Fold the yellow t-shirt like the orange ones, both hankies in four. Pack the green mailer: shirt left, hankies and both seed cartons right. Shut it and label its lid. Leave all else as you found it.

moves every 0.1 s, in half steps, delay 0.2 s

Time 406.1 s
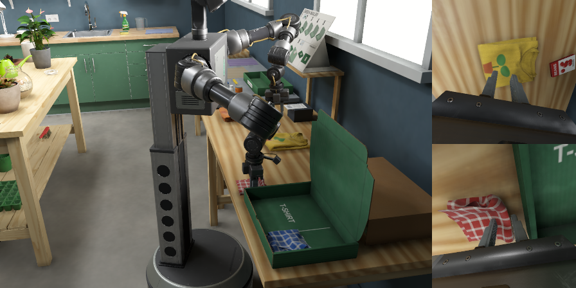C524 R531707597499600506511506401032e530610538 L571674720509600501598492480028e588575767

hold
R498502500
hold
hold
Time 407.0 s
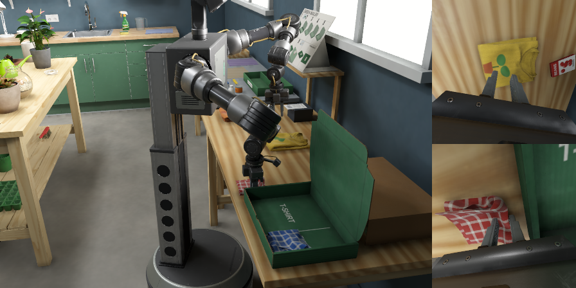C524 R531709598499600507511507401024e529611538 L571674720509600501598492480028e588575766

R499502504500500500497
R497502505
R497502505500500500495
R499502504
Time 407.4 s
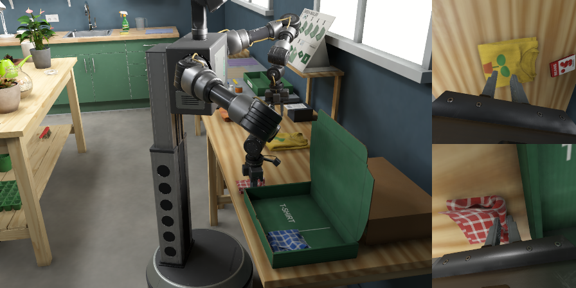C524 R531709599499600507511507401015e530611539 L571674720509600501598492480028e588575766

R499502504500500500497
R499502506
R497502507500500500497
hold
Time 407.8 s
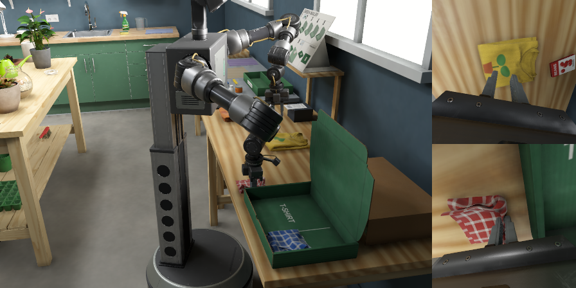C524 R531709599499600507511507401007e531611539 L571674720509600501598492480028e588575766

R499502504
R499502504
R499502504
R499502504500500500490
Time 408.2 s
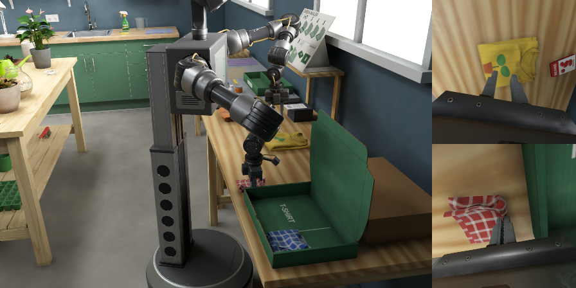C524 R530709600499600507511507401004e532611540 L571674720509600501598492480028e588575766

hold
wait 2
R500500500
R500494500
R500488502
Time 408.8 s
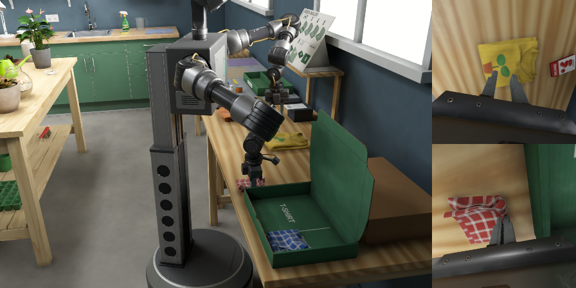C524 R530709601499600507511507401003e532612541 L571674720509600501598492480028e588575766

R500484502
R502478502
R502472502
R503468504
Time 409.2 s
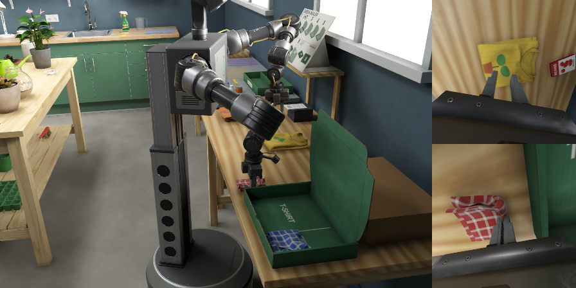C524 R530706601499600507511507401003e533609541 L571674720509600501598492480028e588575767

R503464504
R505462503
R506462501e511458504
R508464500e511458502
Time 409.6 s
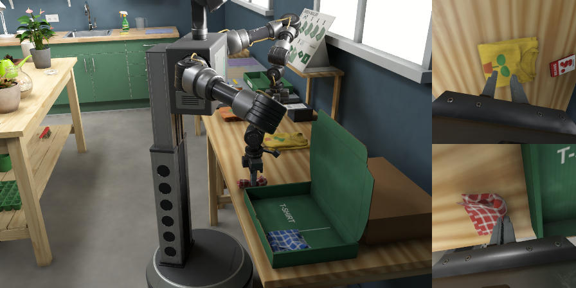C524 R531699601499600507511507401003e535603541 L571674720509600501598492480028e588575766

R508464500e505464505
R508464498
R510464498
R514464497
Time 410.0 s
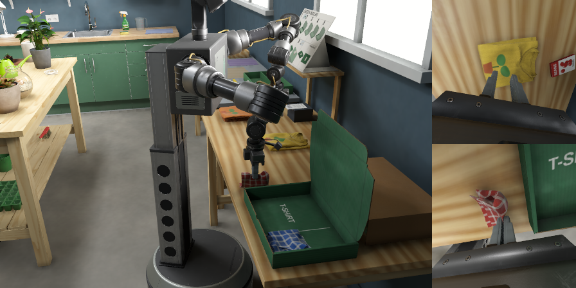C524 R533692601499600507511507401003e536596541 L571674720509600501598492480028e588575767

R516464497498500500500
R517466494496500501500
R519468494
R521470494496500499500
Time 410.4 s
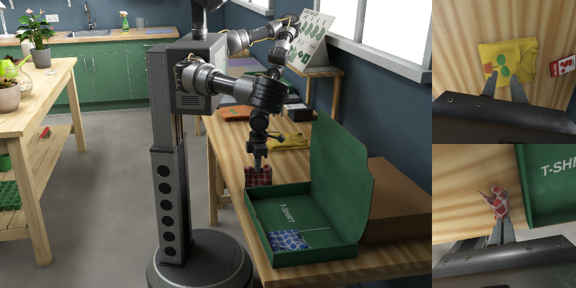C524 R535684601499600506511506401003e536588542 L571674720509600501598492480028e588575767

R521470494496500499500
R523470493496500499500
R525472493496500501500
R521474494496500501500
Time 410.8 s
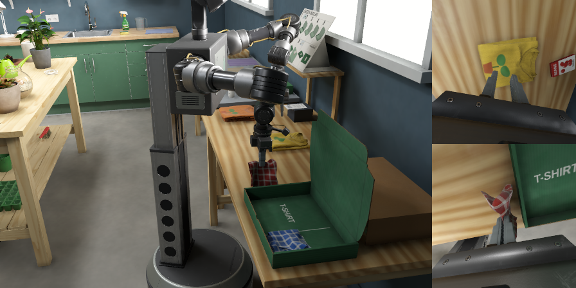C524 R540678599500600503511504401003e536582542 L571674720509600501598492480028e588575767

R519476494
R513482495498500498500
R511484496498500498500
R510488498
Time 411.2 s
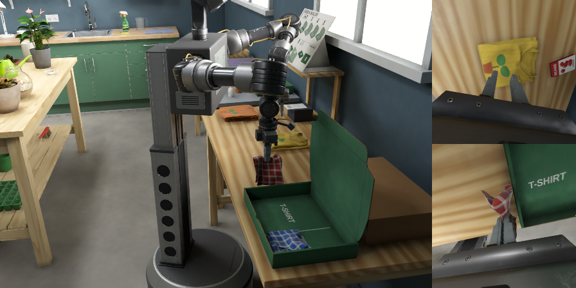C524 R544673598499600501511501401003e536578543 L571674720509600501598492480028e588575766

R508492498498500500500
R504496499
hold
hold
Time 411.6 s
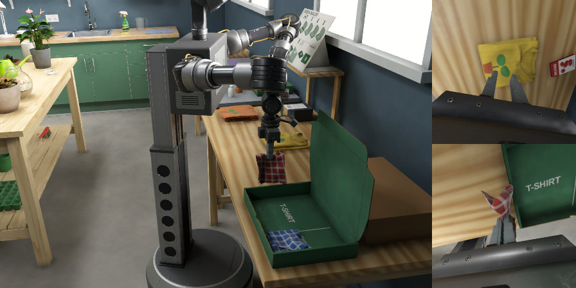C524 R546671597500600500511500401003e536576544 L571674720509600501598492480028e588575767

hold
hold
hold
hold
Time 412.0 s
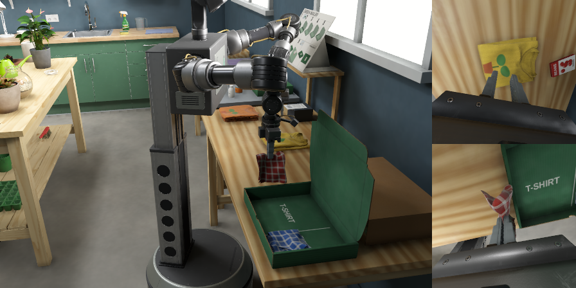C524 R546670597500600500511500401003e536576544 L571674720509600501598492480028e588575767

hold
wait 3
R501498496502502500500
R504494491502504498500
R507492486504506497500
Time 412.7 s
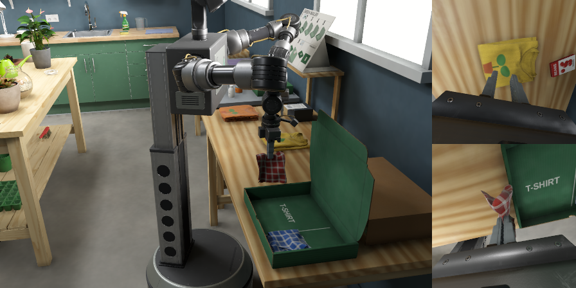C524 R546670597500600500511500401003e535576543 L571674720509600501598492480028e588575767

R511490482504508497500
R511488475505512497500
R514486471505514495500e460492471
R517484464507516494500
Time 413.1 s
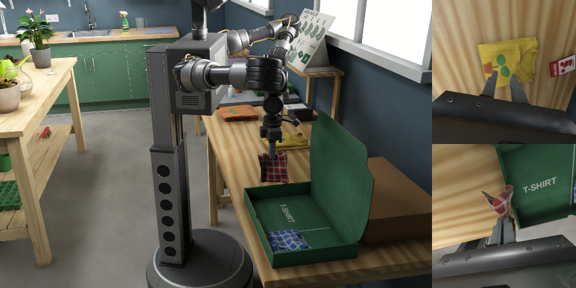C524 R548668593502600503505503400003e530576538 L571674720509600501598492480028e588575767

R520482459507518493500
R520486459509520492500
R518488460509520492500
R517492462509520494500
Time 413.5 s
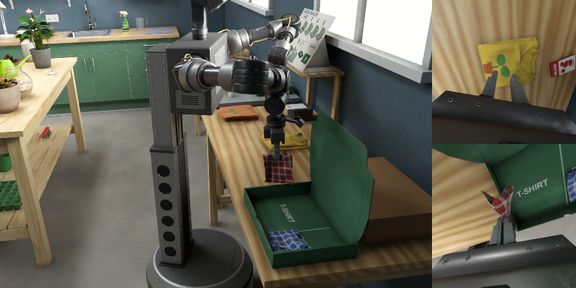C524 R552665586507599508493508401003e518575531 L571674720509600501598492480028e588575767

R515496464509520494500
R515498464509522492500
R515500462509522492500
R515502462509520492500
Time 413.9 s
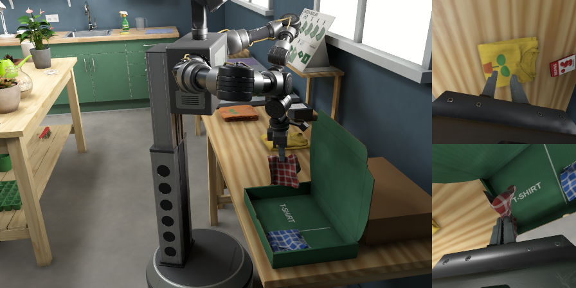C524 R555664578513598513479515403003e508578525 L571674720509600501598492480028e588575767

R515502462509520492500
R513502463509520494500
R515500462509522494500
R515502462509522492500
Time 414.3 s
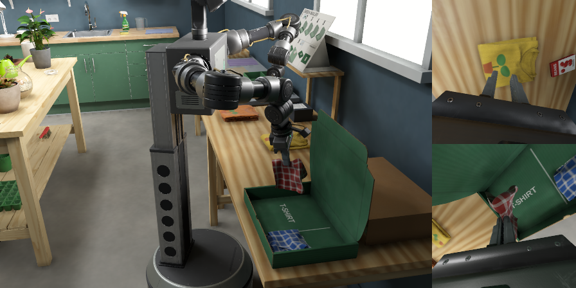C524 R558664570520597516466523409003e498582522 L571674720509600501598492480028e588575767

R515502462509520492500
R513502463509520492500
R513500463509520492500
R515500462509522492500
